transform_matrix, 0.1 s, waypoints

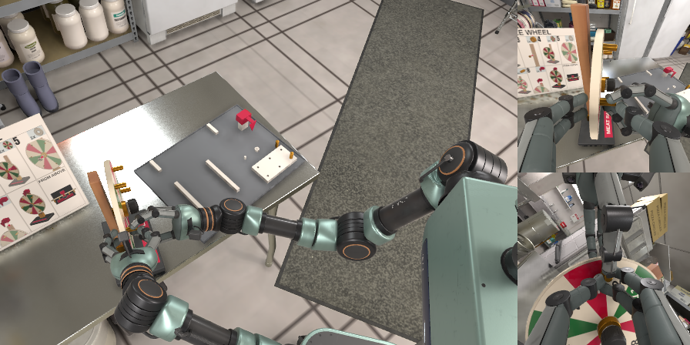R 736 -65 252, 83 50 26, 7 -54 84, 0, tips 0 -6 144, 12 14 148, -12 0 143. L 738 -39 270, 46 -73 -50, -84 -54 1, 39, tips 0 26 145, 12 -30 146, -12 -30 146. Base. Camera 438 333 1127, 6 -58 -81, -98 -20 8
right matrix: -0.558 0.070 0.827 0.736 0.674 -0.543 0.501 -0.065 0.484 0.837 0.256 0.252; gripper: 0.000; thumb: 0.000 -0.006 0.144; index: 0.012 0.014 0.148; middle: -0.012 0.000 0.143
left matrix: 0.275 -0.843 0.463 0.738 -0.414 -0.538 -0.734 -0.039 0.868 0.010 -0.497 0.270; gripper: 0.039; thumb: 0.000 0.026 0.145; index: 0.012 -0.030 0.146; middle: -0.012 -0.030 0.146
base: 0.000 0.000 0.000

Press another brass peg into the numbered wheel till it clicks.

right matrix: -0.558 0.071 0.827 0.736 0.673 -0.544 0.501 -0.065 0.485 0.836 0.256 0.253; gripper: 0.001; thumb: 0.000 0.002 0.140; index: 0.012 0.001 0.143; middle: -0.012 -0.002 0.142
left matrix: 0.275 -0.844 0.460 0.739 -0.414 -0.536 -0.736 -0.033 0.868 0.011 -0.497 0.274; thumb: 0.000 0.029 0.145; index: 0.012 -0.028 0.146; middle: -0.012 -0.028 0.146
